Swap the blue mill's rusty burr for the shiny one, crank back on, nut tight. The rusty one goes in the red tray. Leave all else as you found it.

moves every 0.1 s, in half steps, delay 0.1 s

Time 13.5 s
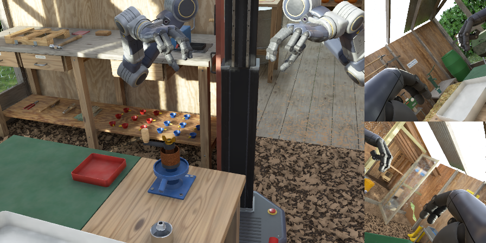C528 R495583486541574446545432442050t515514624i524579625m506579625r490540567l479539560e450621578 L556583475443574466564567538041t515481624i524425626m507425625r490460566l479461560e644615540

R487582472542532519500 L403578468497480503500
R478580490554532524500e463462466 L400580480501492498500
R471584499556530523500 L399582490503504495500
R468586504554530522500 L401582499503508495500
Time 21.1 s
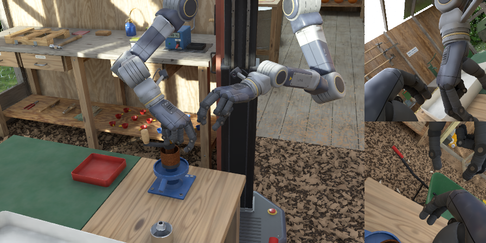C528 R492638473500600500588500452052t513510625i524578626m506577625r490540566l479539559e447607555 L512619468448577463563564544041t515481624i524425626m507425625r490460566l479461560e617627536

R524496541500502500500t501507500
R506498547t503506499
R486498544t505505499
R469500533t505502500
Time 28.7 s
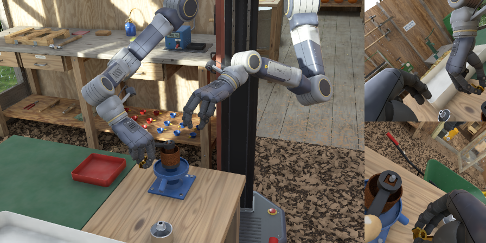C528 R462650468501600500583499445009t516533624i524556625m506559626r490543556l478542551e445604555 L501622474467589470562545565041t515481624i524425626m507425625r490460566l479461560e603626530

R432584522499532502500e501528535 L409516538533460469500e362420443
R445578519499526502500i498493498e502520523 L411516539533460469500
R463568513500518500500 L423522534530466473500
R486558507 L441536528524474477500
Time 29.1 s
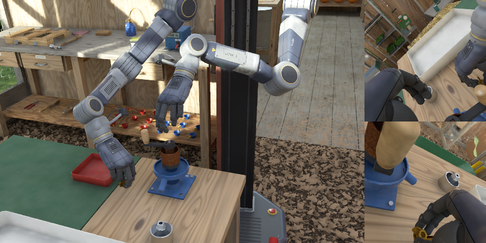C528 R448669472501600500569499428009t515534624i524556625m505559626r490542556l478542551e445610562 L482627482496599488545513588041t515481624i524425626m507425625r490460566l479461560e573610520

R501544504t501513496i499495498 L466546518516484486500
R506528502t501512496m501490495r500501499 L489548510
R504514501t501511497 L501536504
R504502501499500502500i499496499 L503516503
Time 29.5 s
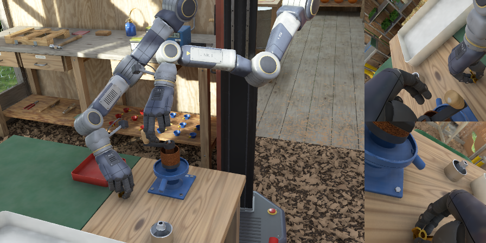C528 R446677472501600500568499427010t516533624i524556625m506558626r490543556l478542551e448612562 L475636486506600498537500593041t515481624i524425626m507425625r490460566l479461560e558603523

Rt500514496m499491496
R503502505t500517495i499495499
Rt501518494i499494498m499490495
R503500503t501509498i499497499m500495498 L502506501501498498500t500494500i500505500m500505500
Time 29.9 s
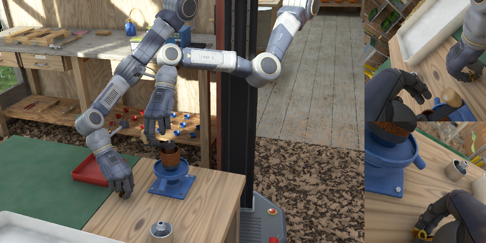C528 R447677472500600499568499427009t515533625i524555626m506559626r490543556l478542551e448613562 L475638486506600497537500593041t515481624i524425626m507425625r490460566l479461560e559604524

Rt500499500i500500499m501500500 L502522501499498496500
R501488502t500498500i500502500m501501500 L502528501497498497500t500495500i500506500m500505500
R501470502t500497500i500503500m500503500 L502528501t500496500i500506500m500505500
R498452506499506496500t500496500i500504500m500504500 L503518503t500496500i500506500m500505500
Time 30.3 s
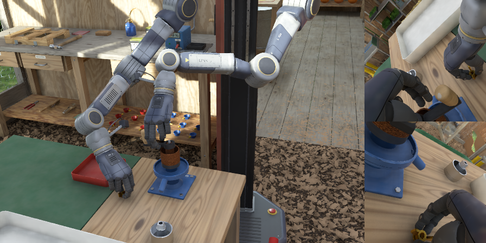C528 R446676472500600500568499427013t515530625i524557625m507560626r490543556l478542551e448613562 L475642485508600496536500593029t515476624i524431626m507431625r490460566l479461560e558605525

R493444513501518488500t500493500i500510500m500508500r500499502l500499501 L503508503500500500500t500496500i500506500m500505500
R485448519503534480500t500487500i500517500m500515500r500496504l501498505 L503500503t500496500i500506500m500505500
R477456523503546474500t500481499i500521500m500521499r500499505l500499503e489512543 Lt500495500i500506500m500505500
R473462526504552468500t500476500i500525500m500523500r500499503l501498503e492516547 Lt500495500i500506500m500505500
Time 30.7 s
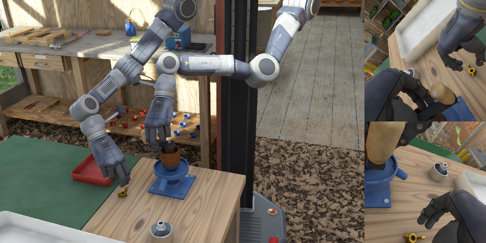C528 R444665475511599499553493415037t515520625i524571626m507572626r490541559l478540554e445613567 L475644486508600497535500594017t515471625i524439626m507437625r490460566l479461560e558605525

R472462528505554466500i500519500m500518500r500501504l501498503e500520548 Lt500495500i500506500m500505500
R472462528504554468500t500491500e506522547 Lt500500499i500501500m500506500
R474464528504554468500m500504499r500501503e511522546 Lt500492498i499505498m499503498r500500499l500500499
R476464529504554468500r500500502l500500502 Lt501485495i498508496m499505496r500500497l500500498
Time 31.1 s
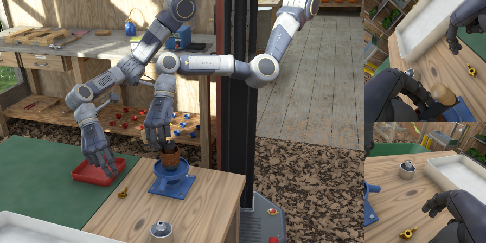C528 R438657480534594492512488401079t515499625i524593626m507594626r490541563l479538557e445618579 L475644486508600496535500594013t515470625i524441626m507442626r490460566l479461560e558605525

R473464530504554468500 Lt502478493i498510496m499507495l501500497
R473464530504554468500r500499501 Lt502480493r500500497
R476466529506552469500r500499501l500501501 Lr500500497l501499497
R481472524505544472500 Lr500500497
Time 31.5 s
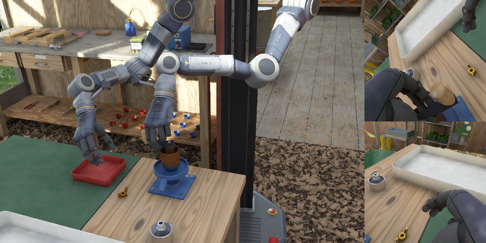C528 R433649486550584477468493405080t515499625i524594626m507594625r490541565l479538559e450624589 L475644486509600497535500594011t515468624i524442626m506441625r490460563l479461557e558605525

R487478517503532480500 Lr500500497l500500498
R495486511501518488500 Lr500500497l500500498
R498494506501508496500
R501498502 Lr500499498l500499498
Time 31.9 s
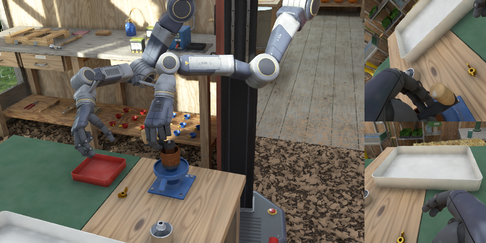C528 R430645489555577467449500414080t515499625i524594626m507594625r490540566l478539560e454627593 L475644486509600497535500594010t515467624i524442626m506441625r490460559l479460553e558605525

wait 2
Lr500499499l500499499
hold
R504498501
L503498503r499499499
hold
R503496503
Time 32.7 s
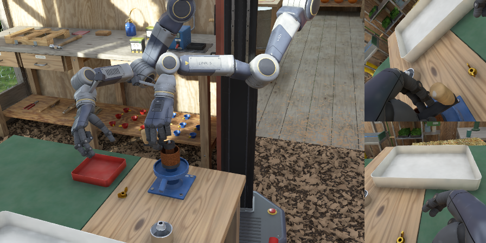C528 R430645489554577467448500414080t515499625i524594626m507594625r490540566l478539560e454627593 L475644486508600497535500594010t515467624i524442626m506441625r490458556l478458551e558605525

Re493494502
hold
hold
L504486501
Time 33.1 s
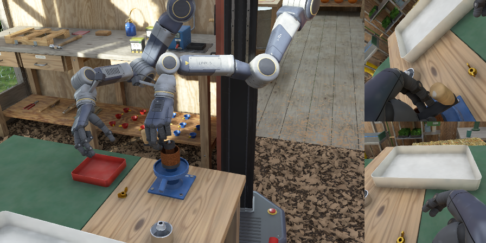C528 R430645489554577467448500414080t515499625i524594626m507594625r490540566l478539560e454626594 L475644486508600497535500594010t515467624i524442626m506441625r490458556l478458551e558605525

L504474501
L504460501
L505454503
L517464506500502500500
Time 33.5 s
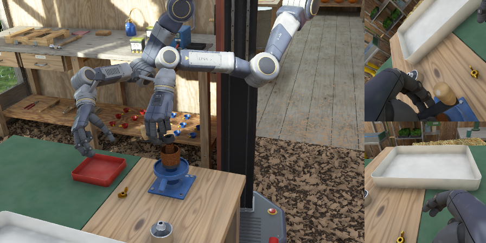C528 R430645489554577467448500414080t515499625i524594626m507594625r490540566l478539560e454626594 L475639486509600496535500593010t515467624i524442626m506441625r490458556l478458551e558604525

R506498502 L537484508502506501500
R526494503 L565510513501510502500
R551490501 L589530515501514504500e594564498
R578486502 L608544516503518505500
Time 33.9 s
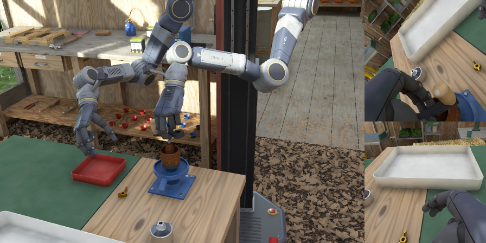C528 R434645489554577467448500414080t515499625i524594626m507594625r490540566l478539560e455627594 L485638487507600496541500591010t515467624i524442626m506441625r490458556l478458551e565609523

R599482501 L611554510503520505500
R607480501 L598568497503522505500
R609480502e544520505 L580580479503522505500
R605482503 L560588462503520503500
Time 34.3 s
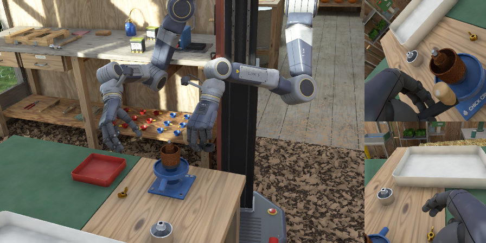C528 R455641488554577467448500415080t515499625i524594626m507594625r490540566l478539560e465633595 L507651487503600498554500584010t515467624i524442626m506441625r490458556l478458551e590625529

R595484502 L541588453503518503500
R574486501 L527570460503514503500
R549490501 L520546472501508502500
R526494503 L510520486
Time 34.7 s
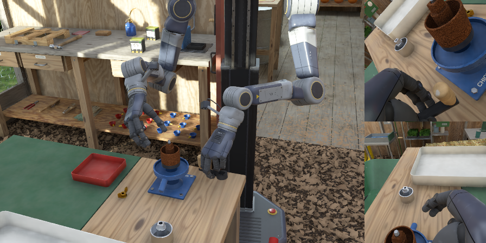C528 R473638488554577467448500415080t515499625i524594626m507594625r490540566l478539560e474636595 L515669478501600500564499577010t515467624i524442626m506441625r490458556l478458551e599630536

R510498503 L502504499
hold
hold
hold
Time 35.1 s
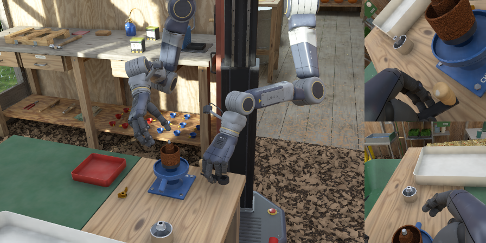C528 R475637488554577467448500414080t515499625i524594626m507594625r490540566l478539560e475636595 L516670477500600500565500576010t515467624i524442626m506441625r490458556l478458551e600630536

Li498511496m500507498r500499499
hold
L499498502
hold
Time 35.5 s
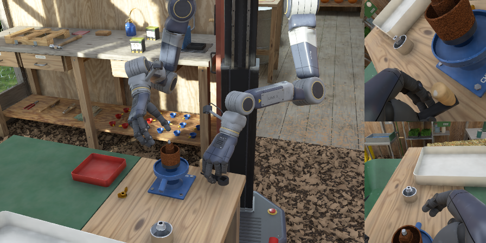C528 R475637488554577467448500414080t515499625i524594626m507594625r490540566l478539560e475636595 L516670477500600500565500576010t515467624i524442626m507441626r490457556l478458551e600630536

Lt503482494m499509496
hold
hold
R514520495t500503500i500496500m500495501
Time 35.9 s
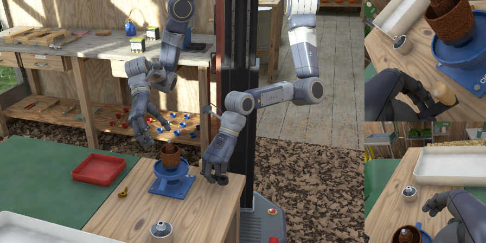C528 R475637488554577467448500414080t515499625i524594626m507594625r490540566l478539560e475636595 L515670477500600500565500576010t515467624i524442626m507441625r490457556l478458551e600630536

R526540488
R528544487t500503500i500496500m500495500
R523536490t500503500i500496500m500495500
R521530491i500496500m500495500
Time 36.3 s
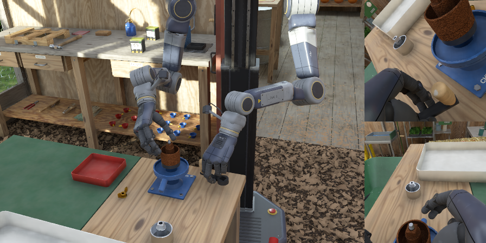C528 R479645485554577467448500414071t515503625i524589626m507589626r490540566l478539560e480637595 L516670477500600500565500576010t515467624i524442626m507441625r490457556l478458551e600630536

R519526492t500503500i500496500m500495500
R513516497i500496500m500495500
Rt500503500i500496500m500495500
Ri500496500m500495500
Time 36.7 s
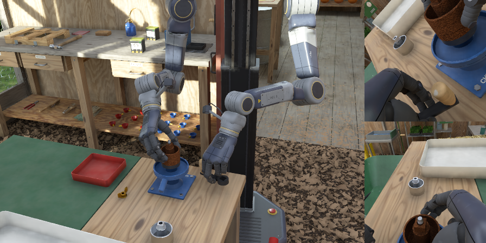C528 R483650483554577467448500414063t515506625i524584626m507582626r490540566l478539560e483638595 L516670477500600500565500576010t515467624i524442626m507441625r490457556l478458551e600630536

Rt500503500i500495500m500499500
R501498502t500503500i500495500
Rt500503500i500499500
Rt500503500i500501500
Rt500504500
hold
Rt500504500
Rt500499500
Rt500507499i499496500m500495499l500500499
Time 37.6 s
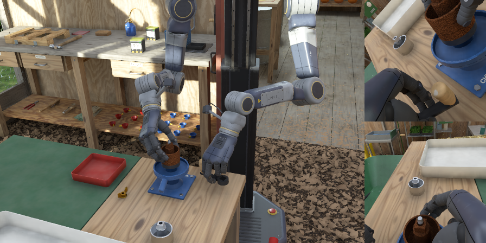C528 R483650483554577467448500414053t515513625i524581626m507581626r490540566l478539559e483638595 L515670477500600500565500576010t515467624i524442626m507441625r490457556l478458551e600630536

Rt501516498i499492499m500491498r500500497l501500497
Rt501522496i499489498m499488497
R499498502r500500497l501501497
Rt501522496i499488498m500487497r500500497l501500498
Rl500500498
Ri499489499r500500497l500500498
hold
Rr499501497l500501498
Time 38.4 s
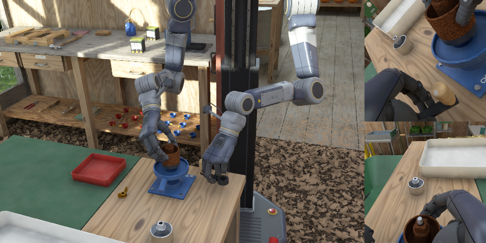C528 R482650483554577467448500414050t515514624i524579625m507580625r491540560l479540554e483638595 L516670477500600500565500576010t515467624i524442626m507441625r490457556l478458551e600630536

R499488502e484496500
R499472502e472494497
R499446504r500501499l500501498e459492489
R499422504
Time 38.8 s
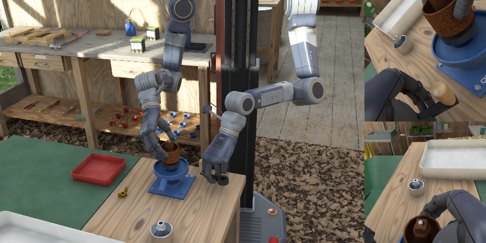C528 R482647483554577468448501414050t514514624i524579625m506580625r490541557l478541552e480638595 L516670477500600500565500576010t515467624i524442626m507441625r490457556l478458551e600630536

R499412504
R499412504r500501499
R492432506498502499500 L501498502
R480466511498508499500
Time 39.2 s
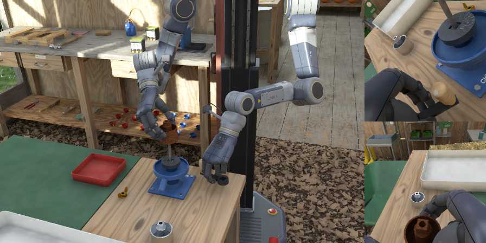C528 R482630483554577467448500415050t514514624i524579625m506580625r490542556l478541551e469634590 L515670477500600500565500576010t515467624i524442626m507441625r490457556l478458551e600630536

R460502518500518500500
R435530526500530500500e547518535
R417546532500538500500
R408554536500540500500t504523496r500501500
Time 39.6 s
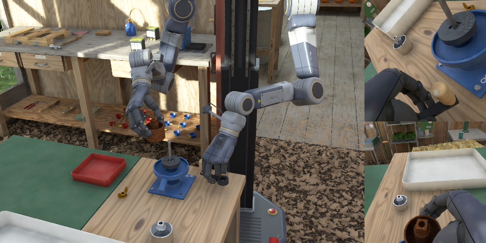C528 R470632487548577458434500425050t514514624i524578625m506580625r490542556l478541551e473636593 L515670477500600500565500576010t515467624i524442626m507441625r490457556l478458551e600630536

R404556537500542500500
R404556537500544500500
R404556537499544502500
R404556535501544502500
